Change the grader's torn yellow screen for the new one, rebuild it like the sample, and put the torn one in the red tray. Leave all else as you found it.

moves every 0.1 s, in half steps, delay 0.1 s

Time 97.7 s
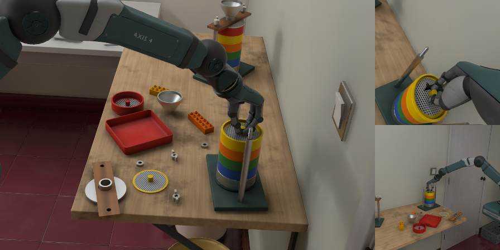C533 R542660491500600500592500539003t514538624i521561625m504551624e441576443

R479454509500498500500
R452468523500492500500
R424488538500488500500
R409502553500486500500
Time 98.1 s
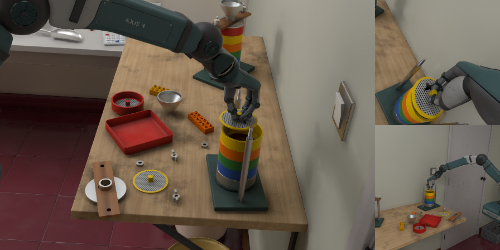C533 R537652493500600500591500542003t514538624i521561625m504551624e436571442

R406512561499484502500
R410526567499482502500
R415540569499482502500
R417548570500482500500
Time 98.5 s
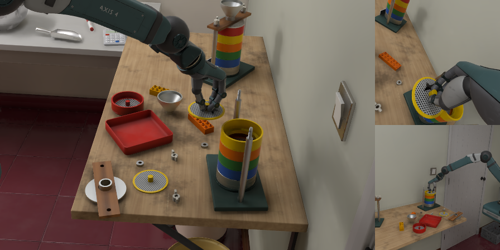C533 R519654505500600500585500552003t514538624i521561625m504551624e427565445

R420554569500482500500
R421556567500482500500
R421558567502482501500
R419560566502484501500
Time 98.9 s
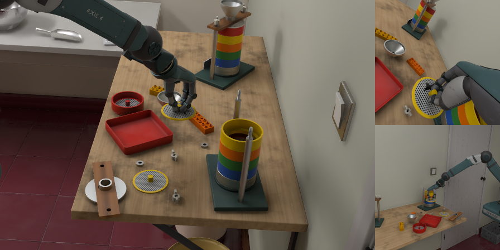C533 R502665519500600500578500563003t514538624i521561625m504551624e424566451

R420560564499482502500
R423558561499482502500
R427556557500484500500
R444548542502488501500
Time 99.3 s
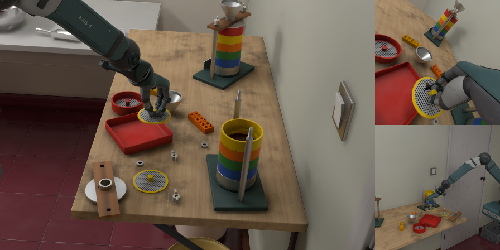C533 R486677532500600499569501572003t514538624i521561625m504551624e422569459

R466538525
R485522511
R494508504500498500500
hold
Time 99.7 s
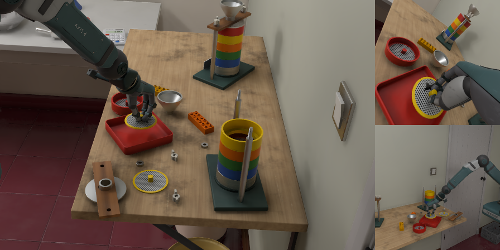C533 R479686538499600500565501576003t514538624i521561625m504551624e421573464

hold
R495518502
R491540505500498500500
R492552503
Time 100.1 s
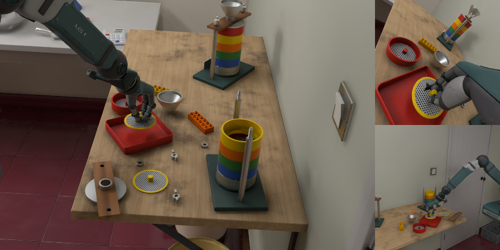C533 R478687538500600500565500576003t514538624i521561625m504551624e421573465

R497548501
R498538499
R500524500
R500510500501500498500
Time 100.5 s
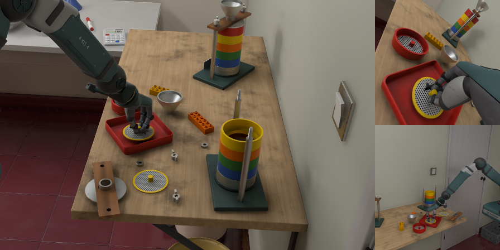C533 R477697539499600500564501577003t514538624i521561625m504551624e424579469

hold
hold
hold
hold
Rt501504499i500495499
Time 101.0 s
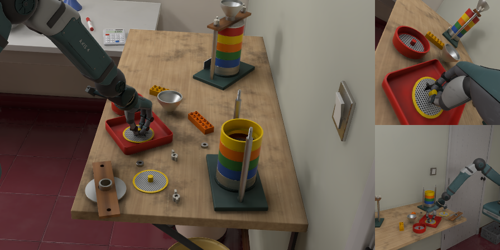C533 R477698539500600500564500577004t514537624i521561625m504550624e424579469

Rt500499500i500499500
Rt500498500i500502500m500502500
Rt500496500i500504500m500505500
Rt501490500i500511500m500514501
Rt501488500i500512500m500515501
Rt501488500i500511500m500511501
Rt501492500i500508500
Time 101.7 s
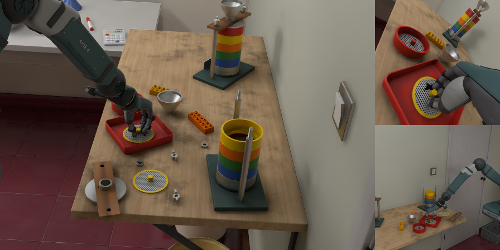C533 R477698539500600500564500577022t515529624i521570625m504562624e424579469

R500492500t501495500
R500476500t500501500i500498500
R501458498t500504500m500501500
R502444494i500496500
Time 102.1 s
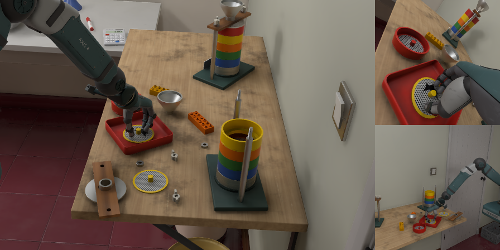C533 R477696539500600500564500577035t516522624i521576625m504567625e424578468

R505448478500504500500i500496500
R509464456500508500500i500496500
R515482431500510500500i500496500
R520492413500514500500t500502500i500499500m500499500
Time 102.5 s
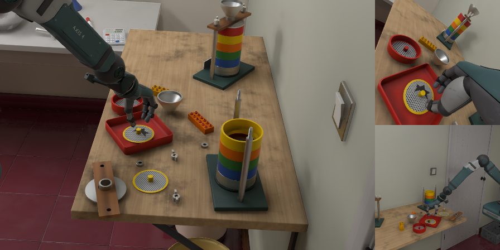C533 R478686534500600500566500575029t516525624i521571625m504568625e421571463

R522496403500516500500t500506499i500498500m500498500
R527500398499518502500t500501500i500499500m500500501
R529500397497518501500t500504499i500496499m500498500
R529500397498520499500t499497501i501500500m500501500
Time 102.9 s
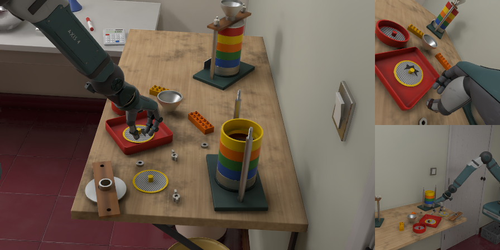C533 R482685515500600501574500567024t516529624i521568625m504567625e421566454

R528498401500520500500
R526500409500518500500i500501501
R521506427498514499500
R515514452498510499500
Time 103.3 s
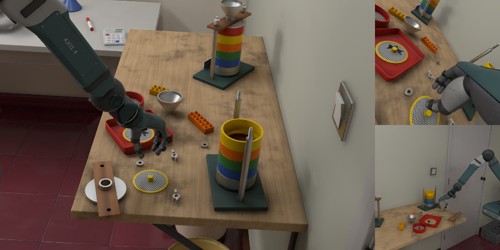C533 R487685495500600501582500557026t515526624i521568625m504568625e422562445

R509516473
hold
hold
hold
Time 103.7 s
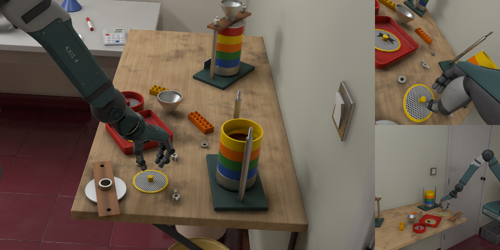C533 R489688489500600500585500553027t515526625i521567626m504568625e424563444

R501516498
R498532499
R498542499
R498542499
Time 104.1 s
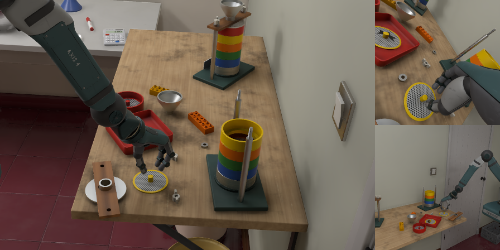C533 R489691488500600500585500553027t515526625i521567626m504568625e426564445

R498536499
R500526500
R500514500
hold
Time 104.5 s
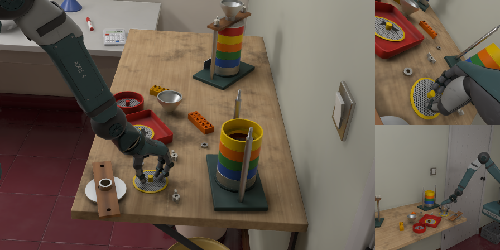C533 R489698488500600500585500553027t515526625i521567626m504568625e430569447

hold
Rt500506500i500494500m500495500
hold
Rt500506500i500494500m500495500
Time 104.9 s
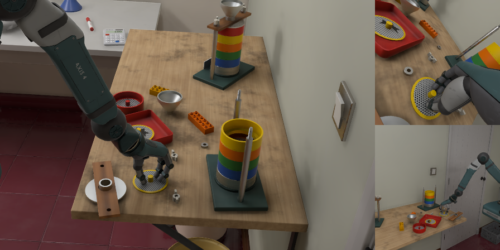C533 R489699488500600500585500553022t515528625i521565626m504565625e430569448

Rt500505500i500494500m500495500
Rt500505500i500494500m500495500
Rt500505500i500498500m500495500
Rt500501500i500500499m500495500
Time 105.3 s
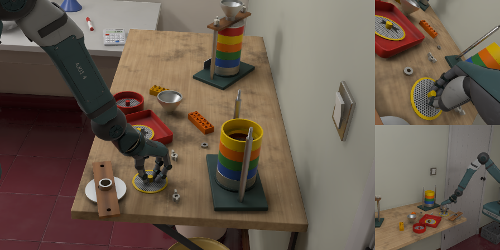C533 R489699489500600500585500553011t515533625i521559626m504559625e430569448

Rm500495500
Rm500495500
Rt500502500m500497500
Rt501506498i500496499m500500499
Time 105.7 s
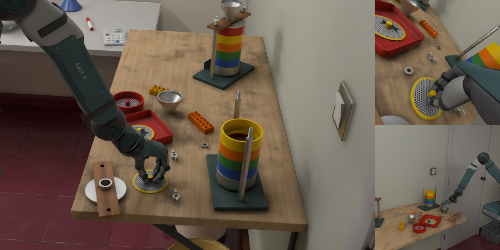C533 R489699488500600500585500553008t515534625i521560625m504553625e430569448

Rt501511497i500493498m500500499
Rt501513495i499491497m500499498
Rt501511496
R500500500i499490497
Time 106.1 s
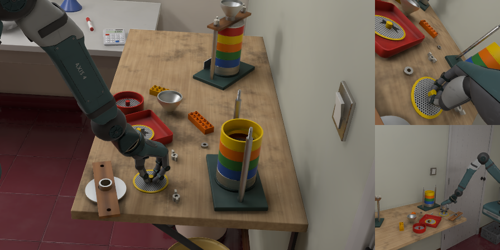C533 R489699488500600500585500553004t514537624i521560625m504552624e430569448

Rt502510497i500491497
hold
hold
R500488500
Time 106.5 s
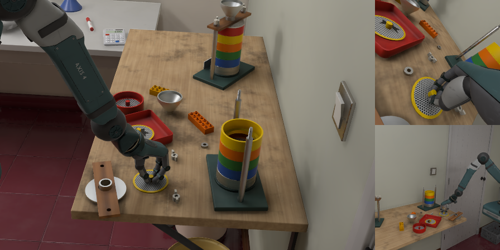C533 R489699489500600500585500553004t514537624i522560625m504552623e430569448

R503472499
R509448499500502500500
R520428499
R537414500500504500500
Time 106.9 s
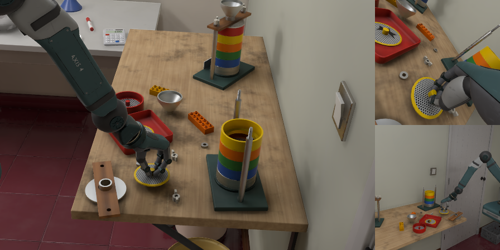C533 R490691488500600500585500552004t514537624i522560625m504552623e427566446

R551410497500506500500
R557410498500508500500
R557410498500506500500t504510497i499490497
R559410498500506500500
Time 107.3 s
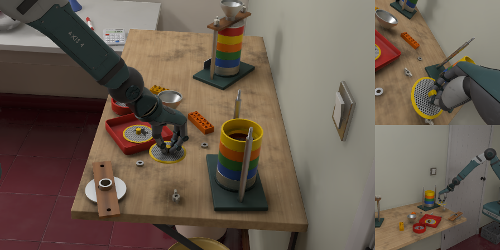C533 R500673488500600500587500549004t514537624i522560625m504552623e421560440

R564412496500506500500
R572422497500506500500
R580436500500506500500
R594460504500508500500
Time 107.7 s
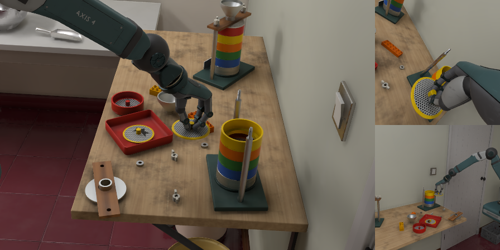C533 R514655488500600500589500545004t515537624i522560626m504552623e421559437

R601484507500506500500
R602502509501506498500
R593508510501506498500
R569514507
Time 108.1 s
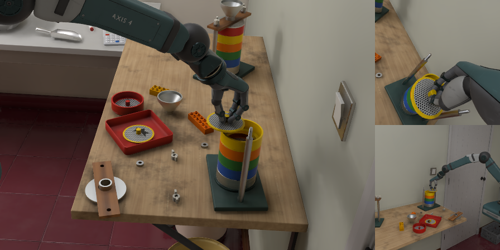C533 R534652490499600500591501540004t515537624i522560626m504552623e432567440

R542520502
R517514501
R504504500
hold
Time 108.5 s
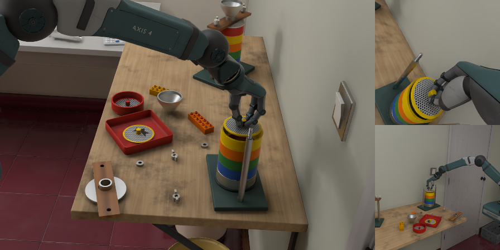C533 R542655490500600500592500539004t515537624i522560626m504552623e440575442

hold
R500506500
R501512498
R501516498
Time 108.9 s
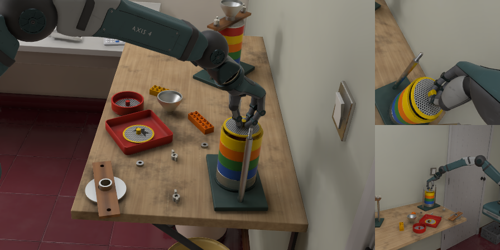C533 R542656490500600500592500539004t515537624i522560626m504552623e440575442

R501516498
R500520500
R500524500t504510497
R500526500
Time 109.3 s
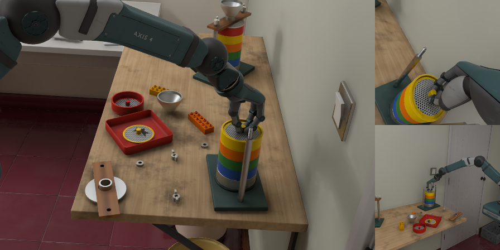C533 R542660490500600500592500539004t515537624i522560626m504552623e441576443

R500524500
R500516500
hold
hold
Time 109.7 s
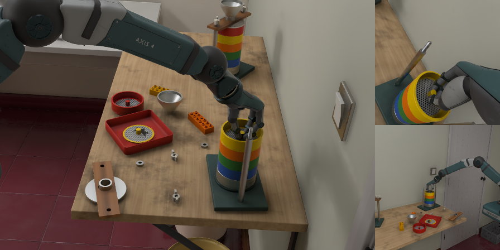C533 R543664490500600500592500539004t515537624i522560626m504552623e442578443

Rt503508498i499492497
Rt501503499i500497499
Rt500499500i500501500m500501500
Rt500497500i500503500m500504500
Rt500495500i500505500m500506500
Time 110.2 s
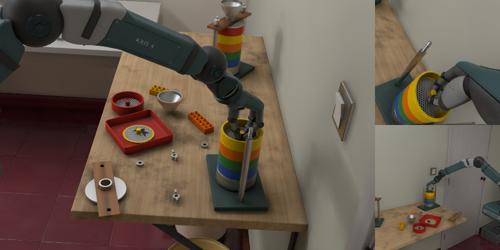C533 R542664490500600500592500539006t515536624i522560626m504552623e442578443

Rt500493500i500507500m500510501
Rt500493500i499507500m500509502
Rt500494500
R500498500t500496500i499503500m500503501
